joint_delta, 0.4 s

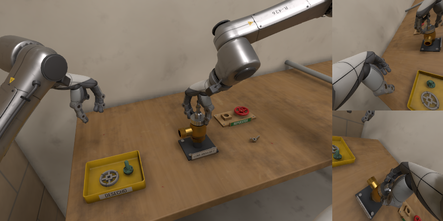R joints 120 45 -98 107 -96 54 -109, 536 42 129, 0 0 -100, 92 39 0, 42, tips 14 20 134, 26 78 135, 8 79 135, -11 46 60. L joints 49 74 -12 114 93 -87 9, 594 352 192, 0 0 -100, -78 63 0, 39, tips 14 -23 134, 25 -78 135, 7 -79 135, -11 -44 71. Torso joints 548. Base. Camera 57 262 510, 81 -20 -55, -29 -96 -7

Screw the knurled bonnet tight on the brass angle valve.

R545432480482502629758485t496519496i498491498m500489496r500500500 L499501501500500500500500t500500500i500500500m500500500r500500500 B500500500
